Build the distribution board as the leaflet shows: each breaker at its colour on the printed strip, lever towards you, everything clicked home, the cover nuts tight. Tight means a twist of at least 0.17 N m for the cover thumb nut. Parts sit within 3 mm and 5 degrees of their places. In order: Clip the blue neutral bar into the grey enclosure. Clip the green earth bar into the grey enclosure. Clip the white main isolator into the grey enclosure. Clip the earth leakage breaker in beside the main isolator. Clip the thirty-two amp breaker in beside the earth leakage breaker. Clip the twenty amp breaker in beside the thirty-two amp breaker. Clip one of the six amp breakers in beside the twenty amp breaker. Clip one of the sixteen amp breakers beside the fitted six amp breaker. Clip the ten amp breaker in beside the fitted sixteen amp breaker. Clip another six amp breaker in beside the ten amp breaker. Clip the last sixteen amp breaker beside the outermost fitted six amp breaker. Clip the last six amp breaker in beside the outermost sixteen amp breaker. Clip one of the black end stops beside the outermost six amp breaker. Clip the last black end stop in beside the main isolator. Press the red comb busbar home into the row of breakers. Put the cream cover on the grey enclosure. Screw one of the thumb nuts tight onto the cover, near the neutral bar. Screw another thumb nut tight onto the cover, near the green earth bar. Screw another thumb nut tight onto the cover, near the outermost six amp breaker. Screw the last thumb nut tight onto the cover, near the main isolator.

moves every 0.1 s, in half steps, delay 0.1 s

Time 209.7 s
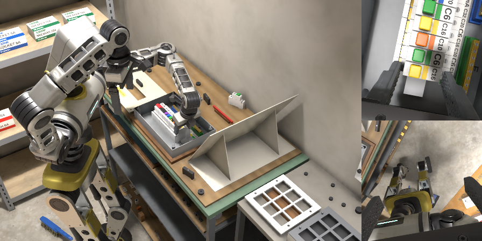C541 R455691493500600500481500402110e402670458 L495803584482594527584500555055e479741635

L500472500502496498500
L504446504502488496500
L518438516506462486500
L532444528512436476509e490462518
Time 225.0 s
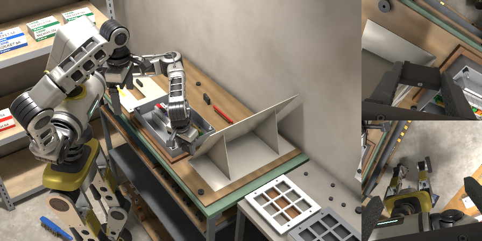C541 R455691493500600500481500402110e402670458 L500779534512598515419501559051e487727597

L501486602496414504500e489476588
L501502604498410504500e485496594
L503512604502412502500
L503530596506418502500
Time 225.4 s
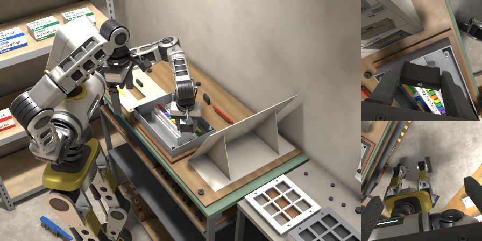C541 R455691493500600500481500402110e402670458 L500774555500599516400500502051e485722617

L501550584506428502500
L501568558504448502500
L500580536504468500500
L500588516504486500500
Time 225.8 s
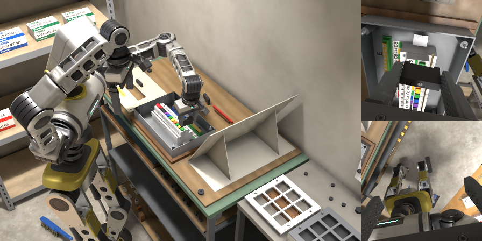C541 R455691494500600500481500402110e402670458 L501784573490598517413499451051e481727631

L500588504500496500500e504536496
L500580500e504534496
L500566500e502538494
L500538500
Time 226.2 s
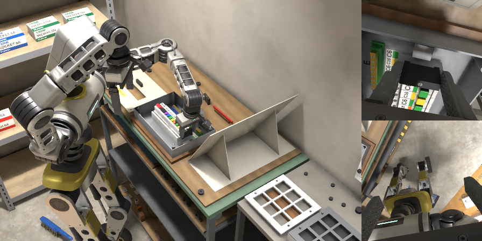C541 R455691493500600500481500402110e402670458 L501802575488598517416500445051e481735632

hold
hold
hold
L498508504502500500500
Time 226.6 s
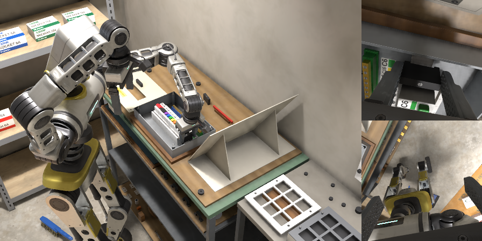C541 R455691493500600500481500402110e402670458 L500807575489598517416500445051e481739632

L494516508
L496522506
L498522502
L498524500500502500500
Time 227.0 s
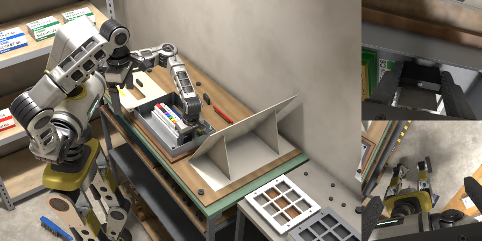C541 R455691493500600500481500402110e402670458 L500811576489598518416500445051e481740632

L498530502
L498532502
hold
hold
L500514502
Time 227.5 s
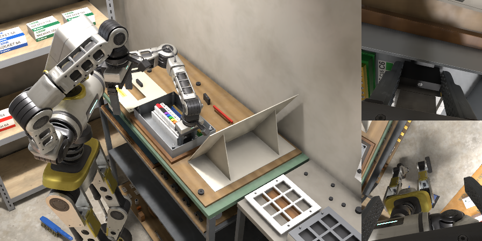C541 R454691493500600500481500402110e402670458 L500811576489598518416501446051e481741631

L500500502
L500498500
hold
hold
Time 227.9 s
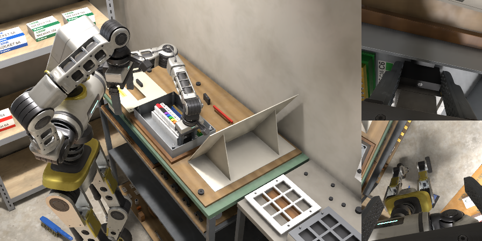C541 R455691493500600500481500402110e402670458 L500811576489598517416500446051e481741632

hold
L500496500500500500510
hold
L500498500
hold
